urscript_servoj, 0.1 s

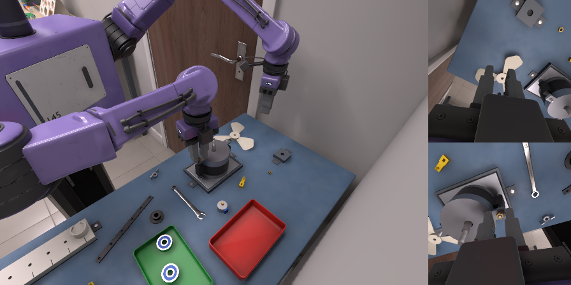R joints 99 6 82 87 69 100 -99, 441 78 108, 0 0 -100, -52 -85 0, 20. L joints 140 30 16 86 -18 -74 34, 560 330 147, 0 0 -100, 0 -100 0, 21. Torso joints 716. Base. Camera 646 -289 544, -29 67 -68, 91 41 1
servoj([1.7263, 0.0965, 1.4254, 1.5246, 1.1975, 1.7457, -1.7210]) # right
rq_move(201) # right
servoj([2.4413, 0.5231, 0.2877, 1.4961, -0.3104, -1.2866, 0.6004]) # left
rq_move(199) # left
set_torso([0.716])
set_base([0.000, 0.000, 0.0000])

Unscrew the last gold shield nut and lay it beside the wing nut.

servoj([1.6653, 0.1041, 1.4873, 1.5250, 1.1026, 1.8132, -0.9769]) # right
set_base([0.000, 0.000, -0.0003])
